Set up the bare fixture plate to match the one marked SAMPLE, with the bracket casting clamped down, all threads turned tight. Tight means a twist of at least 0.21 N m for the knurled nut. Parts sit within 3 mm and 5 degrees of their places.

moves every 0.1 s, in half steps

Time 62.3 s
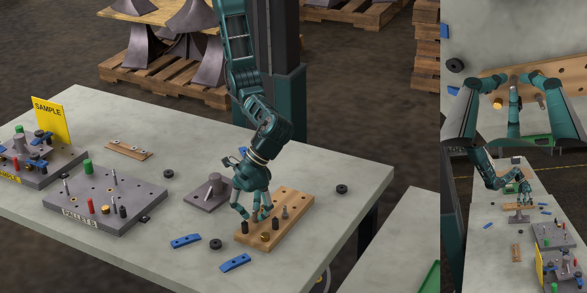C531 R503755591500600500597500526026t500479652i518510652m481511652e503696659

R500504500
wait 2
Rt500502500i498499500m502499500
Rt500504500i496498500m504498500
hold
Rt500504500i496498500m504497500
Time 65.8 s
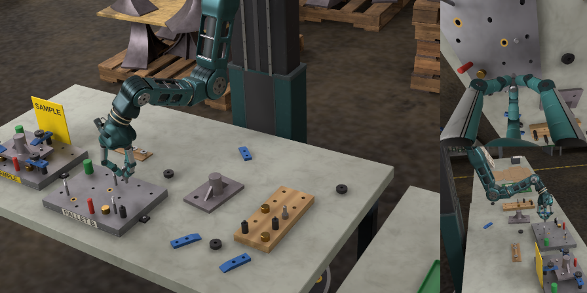C531 R413739629501600500598499521008t500487651i510506652m489507652e475700677

R393496543
R399504541
R410514539
R438526526
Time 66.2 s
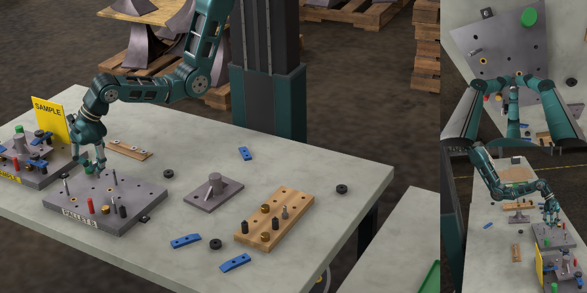C531 R392740638501600500598499520008t500487651i510506652m489507652e464696676

R468532513
R491530504
R500520500
R502512500500502500500t500505498i493496496m507495496
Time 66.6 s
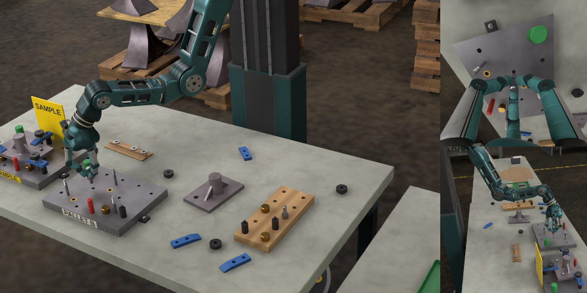C531 R388746640501600500598499520008t500487651i510506652m489507652e462695676

R500506498m507495496
R500504498m507495496
Rm508495496
hold
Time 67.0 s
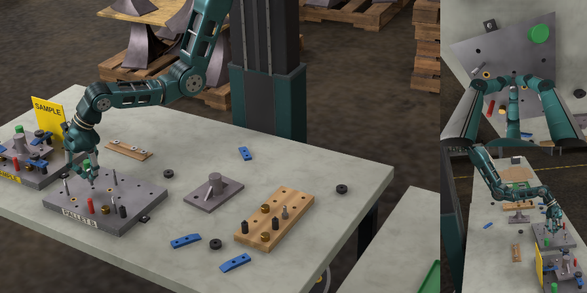C531 R388747640501600500598499519009t500487652i511506652m488507652e462695676

hold
R502502502
R502506502
R500514500
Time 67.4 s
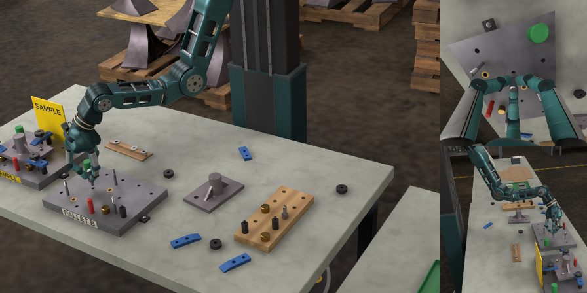C531 R388748640501600500598499519009t500487652i511506652m488507652e462696676

R500522500
R500526500
R502526500
R500518500
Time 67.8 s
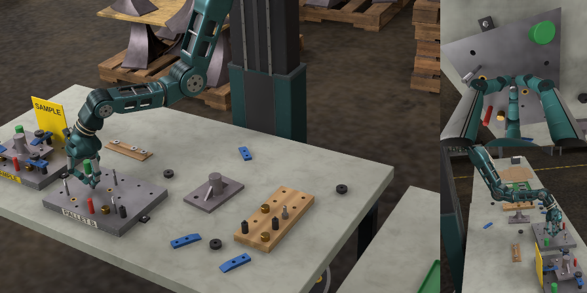C531 R388753640501600500598499519009t500487652i511506652m488507652e462696676

R500512500
hold
R500502500
Rt500506497i492495496m509494495
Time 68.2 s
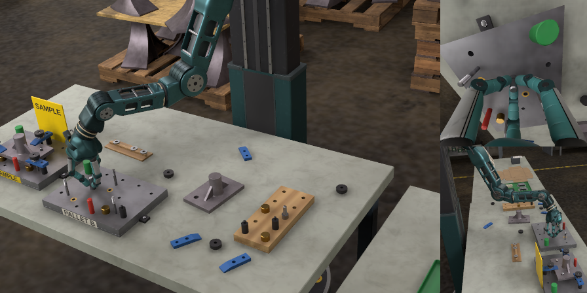C531 R388754640501600500598499519009t500487651i511506652m488507652e462696676

Rt500505497i493496496m508494496
Rt500504498i494497497m506495497
Rt500501499i498499499m502498499
Rt500499500i501500500m499500500
Rt500499500i501501500m499501500
Rt500498500i502501500m498501500
Rt500498500i502501500m498501500
Rt500494500i505503500m495503500
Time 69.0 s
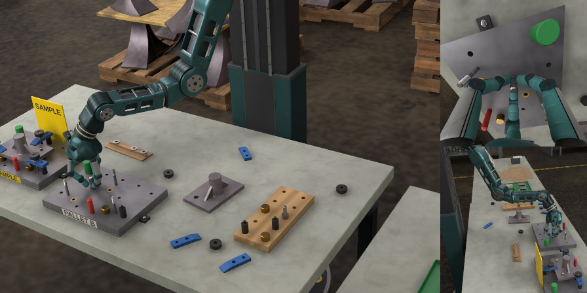C531 R388754640501600500598499519015t500484652i513508652m486508652e462696676

Rt500490501i509505501m492505500
hold
hold
Rt500498500
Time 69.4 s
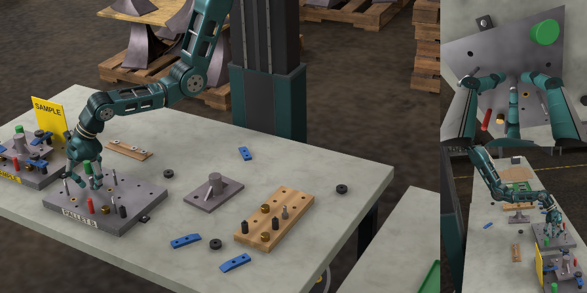C531 R388754640501600500598499519034t500475652i522513653m478513653e462696676

Ri501501500
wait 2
R500496500
R500476500
R502456500
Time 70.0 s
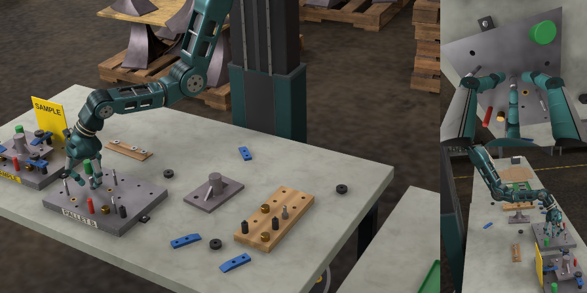C531 R388751640501600500598499519034t500474652i522513653m478513653e462696676

R510440498500498500500
R525438492500496500500
R554450484500492500500
R581468476500490500500
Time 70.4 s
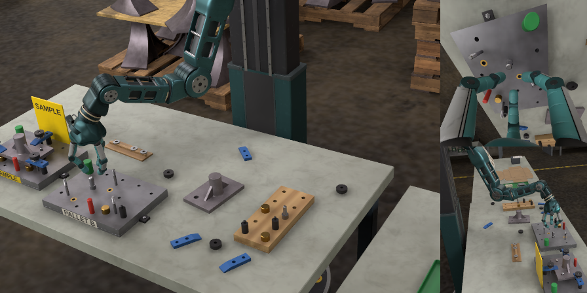C531 R396740637500600500597500523034t500474652i522513653m478513653e465697677

R602484469500488500500
R609492467500486498500
R613496466500484498500
R613498464502484498500
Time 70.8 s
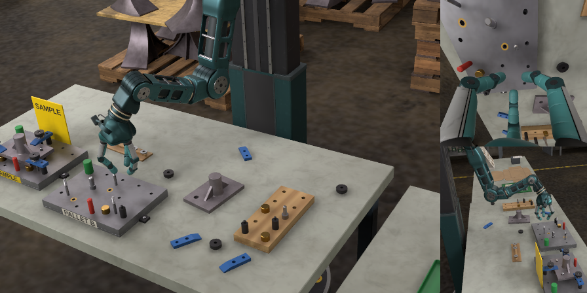C531 R415738631500600500595501531034t500474652i522513653m478513653e478701680

R613498464502486498500
R611498465500486498500
R613498466500486498500
R613496466500484498500
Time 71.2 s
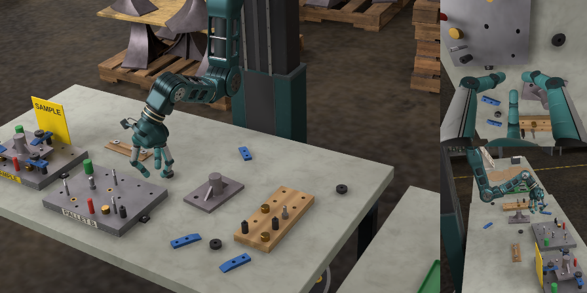C531 R441738623500600500591500542034t500474652i522513653m478513653e487703684

R613496464500484498500
R611498465500486498500
R611496465500486498500
R611496465500486498500
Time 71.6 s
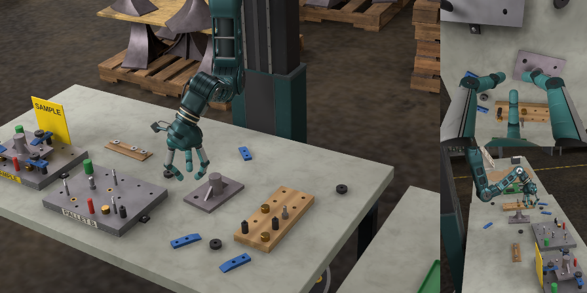C531 R464737616500600500586500552034t500474652i522513653m478513653e491703685

R613496464500484498500
R613498464500484498500
R613496464500486498500
R611496465502486498500
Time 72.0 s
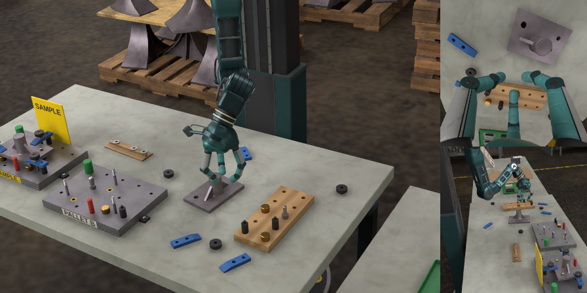C531 R487736608500600499580501560034t500474652i522513653m478513653e494703681

R611500465502486498500
R605506466500486498500
R586518472500488498500
R563530482500490498500
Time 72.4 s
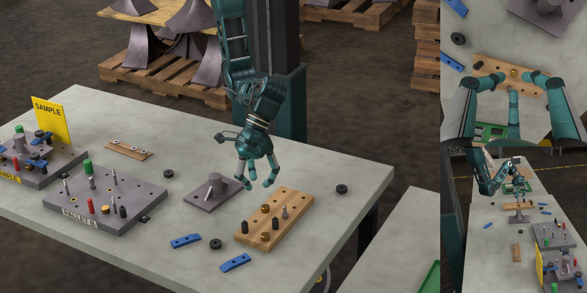C531 R507738602500600500574500567034t500474652i522513653m478513653e500701674

R535534490
R512528497
R500518500
R498512500
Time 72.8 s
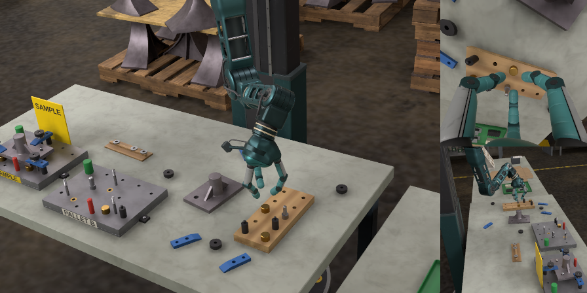C531 R510743601500600500573500568034t500474652i522513653m478513653e501701674

hold
hold
hold
R498520500
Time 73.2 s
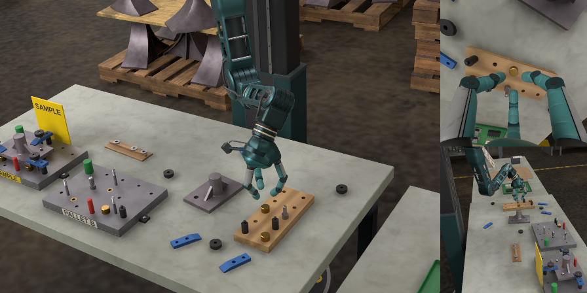C531 R510744601501600500573500568034t500474652i522513653m478513653e501701674

R498542502
R498554502
R500550500
R502540500
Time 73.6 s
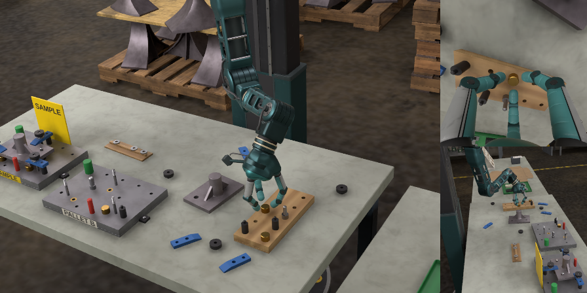C531 R509754601501600500573500568034t500474652i522513653m478513653e500701675

R500528500
R500514500
hold
hold
Rt500502500i497498500m503499500
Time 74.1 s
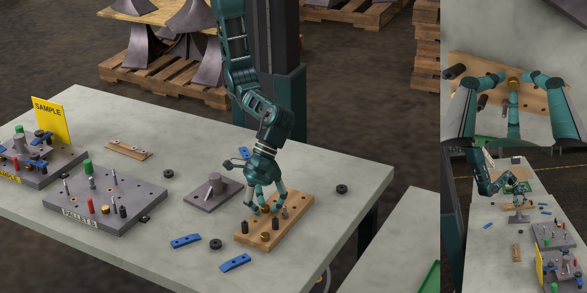C531 R510757601501600500573500568034t500474652i522513653m478513653e500701675

Rt500508500i495497500m507496500
Rt500510500
Rt500505500i495497500
Rt500504500i495497500m501500500
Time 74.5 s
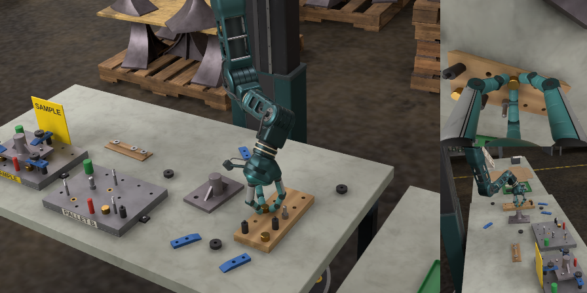C531 R510757601501600500573500568021t500482653i517510653m483510653e500701676

Rt500502499i496498498m505497498
Rt500506497i493496496m510495495
Rt500507496i493496495m511494494
R500496500m510494495
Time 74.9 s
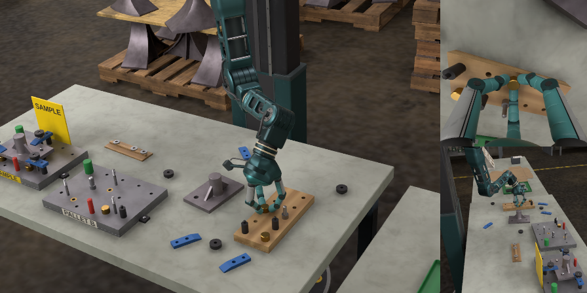C531 R510757601501600500573500568018t500483652i515508652m484509652e500701676

R500480500
R496460501
R479450505500504500500
R455452508500508500500
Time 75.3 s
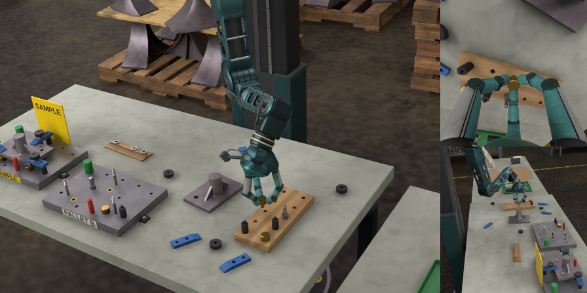C531 R507749602501600500574500567018t500483652i515508651m484509652e500701676

R427466514500514500500
R407478517500518502500i493496497m510494495
R394488520502520502500t500508497i491495496m512493494
R388492521502522500500t500509496i490495495m513492493
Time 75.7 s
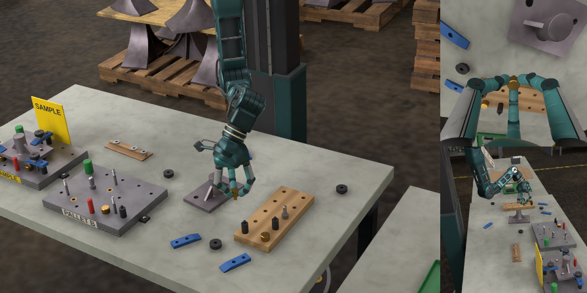C531 R488745605501600500582499557018t500483652i515508651m484509652e495702679

R386496522500524500500
R386496522498522502500
R386496522500522502500
R386494522500522502500
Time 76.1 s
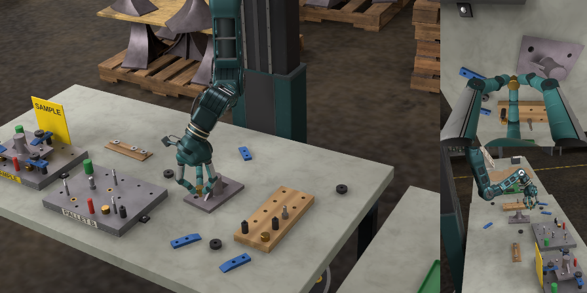C531 R464744610501600500590499543018t500484652i514508651m484509652e491702681

R386494520500522502500
R386494520500522502500
R386494520500522502500
R384494520500522502500
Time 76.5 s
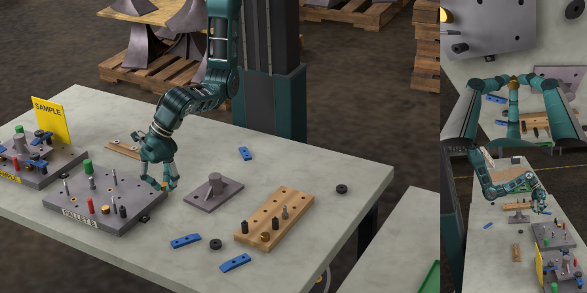C531 R441743615501600500596499528018t500484652i514508651m484509652e486702678

R386494522500522502500
R386494522500522502500
R386494520500524502500
R384494520500524502500
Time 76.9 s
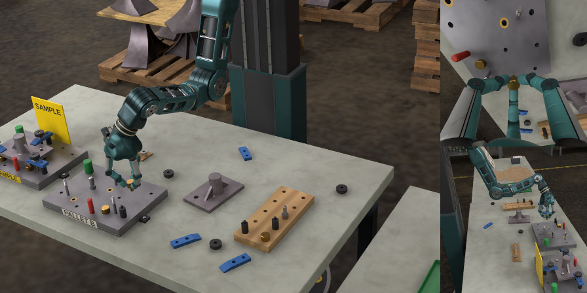C531 R417742619501600500599499512018t500484652i514508651m484509652e476699672

R386494520500522502500
R386494522500522502500
R386494520500522502500
R387496519498522502500i491495496
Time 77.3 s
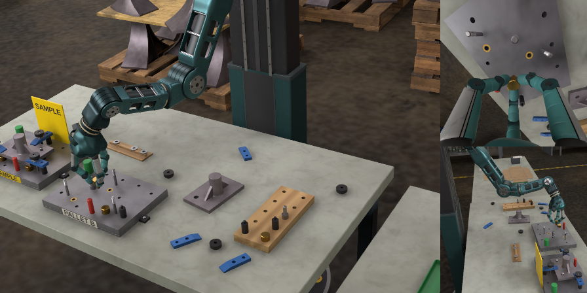C531 R394741624501600500600499496018t500484652i514508651m484509652e462693667

R394504520498520502500
R405514517500518502500
R435526513500514502500
R466532506
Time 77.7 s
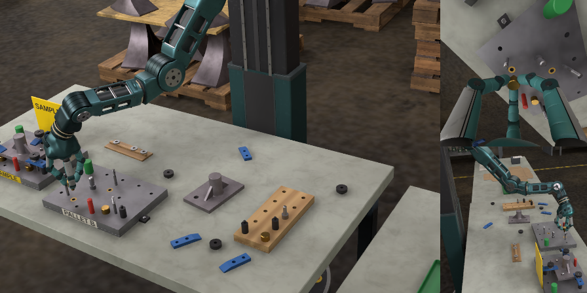C531 R377745628501600500599499485018t500484652i515508652m484509652e449684663

R490530500
R500520498
R502512500t500507497i493497497m511493495
R500508500t500506497i494497497m510494495
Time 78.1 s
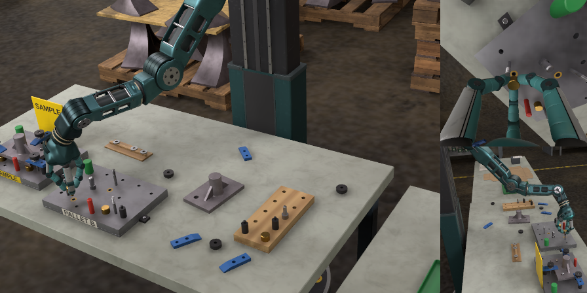C531 R376749628500600500599500485018t500484652i515508652m484509652e447683662

Rt500507497i493497497m511493494
Rt500508496i492496496m513493493
Rt500509496i491495496m513492493
R502500500
hold
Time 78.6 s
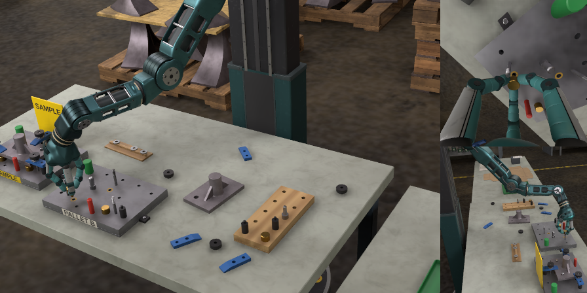C531 R376750628500600500599500485018t500484652i515508652m484509652e447683662

Ri491496496
hold
R500502500
R502504500
R502512500
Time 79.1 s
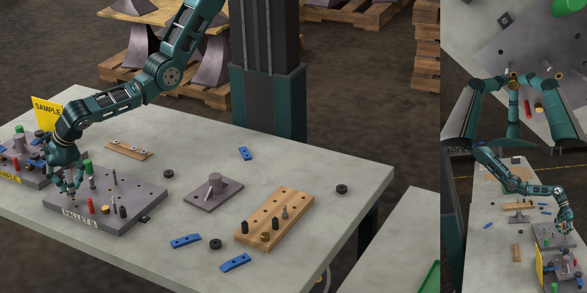C531 R376750628500600500599500485018t500484652i515508652m484509652e447683662

R502522500
R502526500
R502522498
R500516498
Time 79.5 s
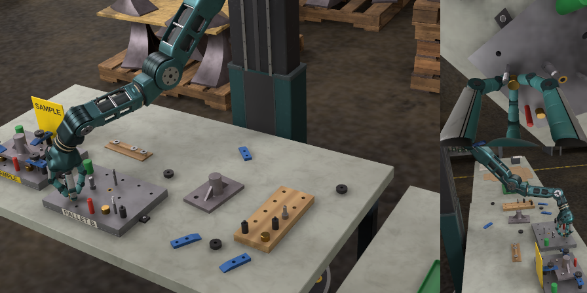C531 R376755627500600500599500485018t500484652i515508652m484509652e447682662

R500512500
hold
hold
hold
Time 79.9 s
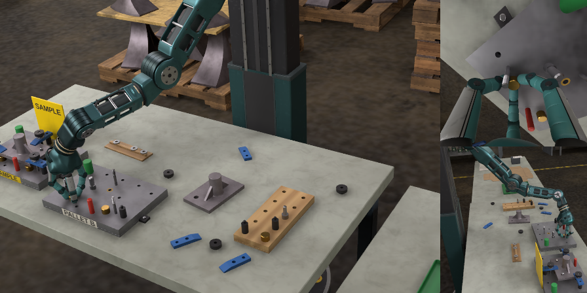C531 R376756627500600500599500485018t500484652i515508652m484509652e446681661

Rt500507497i493497497m510494495
Rt500502499i498499499m504498498
Rt500499500i501500500m499500500
Rt500499500i501501500m499501500
Rt500498500i502501500m499501500
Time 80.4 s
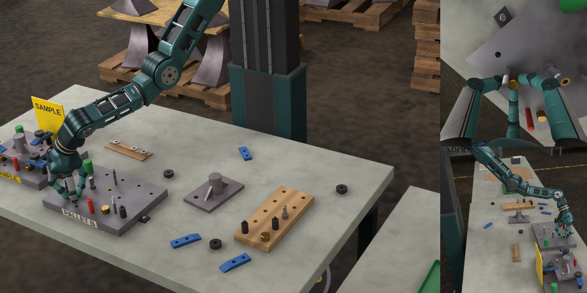C531 R376756627500600500599500485022t500481652i516509652m482510653e446681661

Rt500498500i502501500m498501500
Rt500494500i505503500m495503500
Rt500494500i505503500
Rm497502500
hold
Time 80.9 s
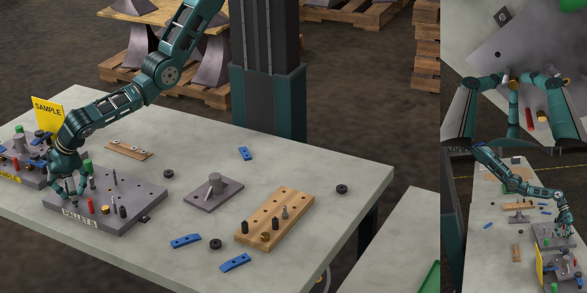C531 R376756627500600500599500485033t500475652i521512652m478513652e446682661

hold
hold
R500496500
R500478500t500499500
R504458499
